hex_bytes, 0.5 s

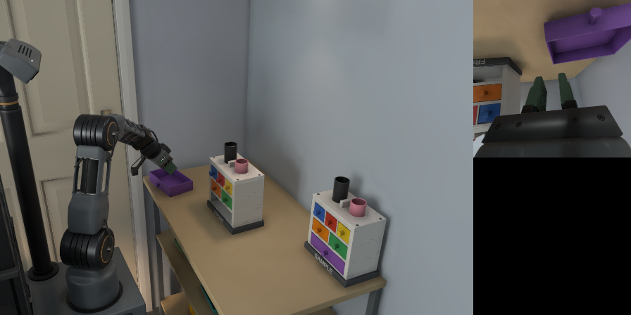R -237 742 1485, 47 80 37, -62 0 79, 24. Base. Camera 870, 1 42 91, 100 -2 0

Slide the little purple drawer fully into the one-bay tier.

8C47F7902800800800BE3800800800
